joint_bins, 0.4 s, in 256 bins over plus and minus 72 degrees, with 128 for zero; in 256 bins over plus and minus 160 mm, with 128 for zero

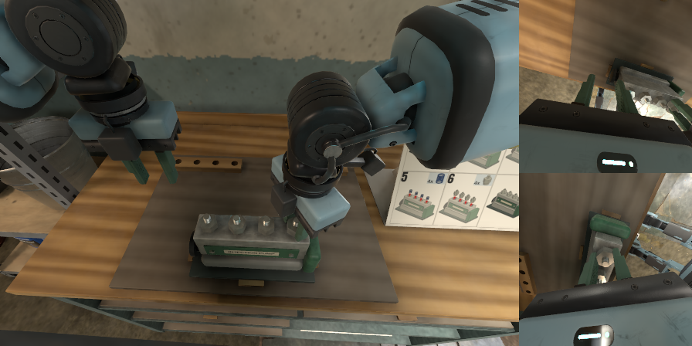R joints 146 20 -109 120 -70 70 152, 375 -47 144, 0 0 -100, -87 -48 0, 27. L joints 130 46 -84 119 105 -99 -100, 417 185 209, 1 1 -100, 9 -100 -1, 38. Torso joints 400. Base. Head 3 48. Camera 195 4 472, 67 4 -74, 6 -100 0

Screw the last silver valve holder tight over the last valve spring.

130 127 126 128 129 126 148 87 128 128 128 128 128 128 128 87 128 128 128 128 128 128
